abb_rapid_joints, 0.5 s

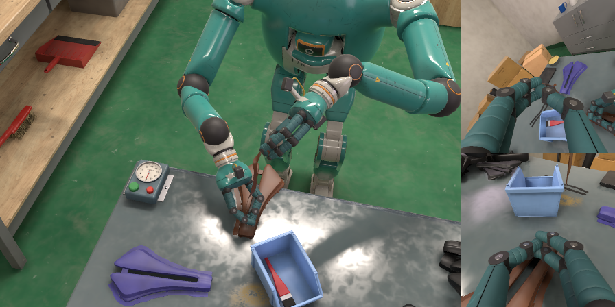R joints 70 31 -16 86 47 -59 81, 715 -61 34, 62 55 -56, 66 -75 0, 0, tips 0 -2 140, 12 4 147, -12 -9 139. L joints 104 43 -39 93 41 -58 80, 722 -25 308, 80 -51 -31, -57 -48 -67, 0, tips 0 3 145, 12 -2 147, -12 -1 146. Torso joints 324. Camera 1410 85 1089, -63 -18 -75, -25 97 -2
T_ROB_R: MoveAbsJ [70.3,30.9,-16.2,86.4,47.1,-58.8,81.2], vmax, fine, tool0;
T_ROB_R: g_MoveTo 0.0;
T_ROB_R: Set_thumb [0.0,-1.6,140.4];
T_ROB_R: Set_index [11.5,4.1,146.5];
T_ROB_R: Set_middle [-11.5,-8.8,138.6];
T_ROB_L: MoveAbsJ [103.8,42.8,-39.2,92.8,41.1,-57.6,80.4], vmax, fine, tool0;
T_ROB_L: g_MoveTo 0.0;
T_ROB_L: Set_thumb [0.0,3.0,145.3];
T_ROB_L: Set_index [11.5,-2.1,147.5];
T_ROB_L: Set_middle [-11.5,-0.6,146.1];
Set_torso [324.1];

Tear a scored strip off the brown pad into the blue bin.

T_ROB_R: MoveAbsJ [69.6,30.6,-16.9,85.2,46.7,-58.5,80.5], vmax, fine, tool0;
T_ROB_R: Set_thumb [0.0,-8.0,143.7];
T_ROB_R: Set_index [11.5,2.3,145.8];
T_ROB_R: Set_middle [-11.5,5.8,146.7];
T_ROB_L: MoveAbsJ [103.9,42.7,-39.3,92.3,41.2,-57.4,80.1], vmax, fine, tool0;
T_ROB_L: Set_thumb [0.0,-26.3,125.3];
T_ROB_L: Set_index [11.5,22.7,131.8];
T_ROB_L: Set_middle [-11.5,21.9,131.8];
